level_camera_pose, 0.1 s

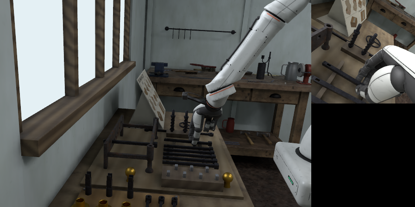R 184 433 1078, -14 99 1, 6 0 100, 5, tips 21 54 176, 33 81 178, 8 79 178, -14 58 82, -31 59 74. Base. Camera 481, 1 26 97, 100 -5 0
R546608519486599501506500600005t500500500i500500500m500500500r500500500l500500500 B500500500

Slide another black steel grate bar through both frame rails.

R545603516486599501506500600000t502519494i498492497m499491496r499500499l500500499
